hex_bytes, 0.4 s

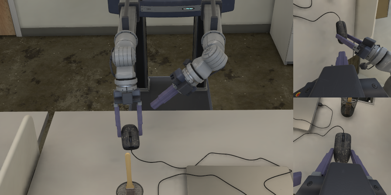R -80 854 975, 3 90 -43, -100 0 -9, 54. L 1 791 1035, -76 64 -10, -64 -77 -7, 0. Camera 951, -2 59 80, 100 3 0

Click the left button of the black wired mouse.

58C7A66CF80080080079986C88E95A89E6169A9FFF
